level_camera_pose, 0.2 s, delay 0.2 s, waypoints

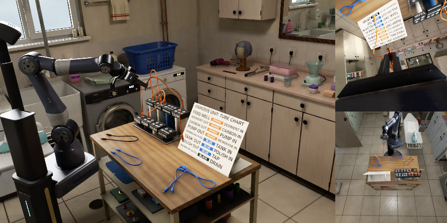R -145 451 1488, 71 61 35, -44 0 90, 12. Base. Camera 935, -2 37 93, 100 6 0
R464613622571561535456500590012 B500500500

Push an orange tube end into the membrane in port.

R454617631561561551436500577000
